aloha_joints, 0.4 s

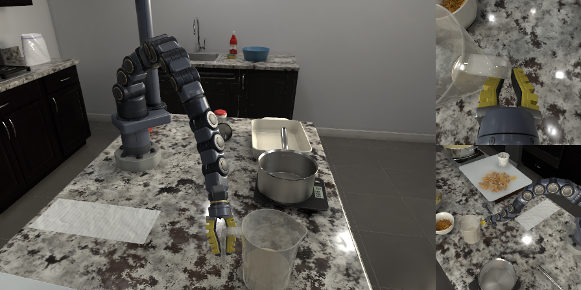R joints -19 21 15 21 50 -10 149, 587 -48 82, 64 -35 -68, -59 -80 -15, 5. Camera 948 -329 565, -71 53 -46, 59 81 0
[-0.328, 0.373, 0.263, 0.371, 0.881, -0.177, 2.604, 0.06]

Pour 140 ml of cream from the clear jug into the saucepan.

[-0.309, 0.344, 0.256, 0.381, 0.964, -0.179, 2.517, 0.00]
